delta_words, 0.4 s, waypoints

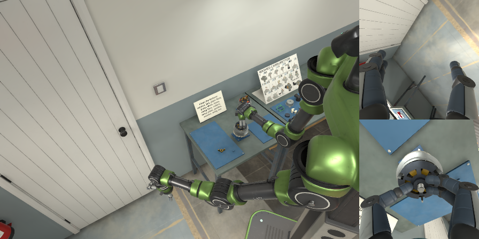R 272 1250 1108, 0 100 -5, -6 -5 -100, 23, tips 0 -20 130, 12 20 131, -12 19 131. L -296 1166 577, -43 88 20, 79 48 -38, 126, tips 0 75 145, 12 -74 147, -12 -74 147. Base. Camera 2184, -11 71 70, 99 15 0

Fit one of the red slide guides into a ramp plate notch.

R up 4 open 4t500498500i500501500m500502500 L right 0 tipaway 0 B500500500
